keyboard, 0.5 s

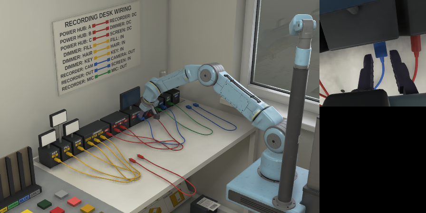R -87 1091 2291, -35 89 29, 63 -1 78, 26. Base. Camera 1155, 0 41 91, 100 -1 0

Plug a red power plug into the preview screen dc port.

> d8 r15 s98 e2 x2
